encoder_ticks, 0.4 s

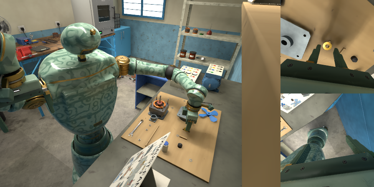R joints 154 64 -93 122 -105 147 -172, 318 -278 316, 0 0 -100, 0 -100 0, 110. L joints 91 50 -74 88 -138 120 27, 563 318 53, 0 0 -100, 52 -86 -1, 40. Torso joints 239. Base. Camera 778 -272 633, -59 59 -56, 69 72 3
3799,2772,993,3439,856,3725,88,110,3085,2619,1201,3047,476,3408,2352,40,239,0,0,2048

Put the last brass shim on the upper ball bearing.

3799,2772,993,3439,856,3725,88,110,3057,2615,1204,3042,475,3377,2361,40,239,0,0,2048
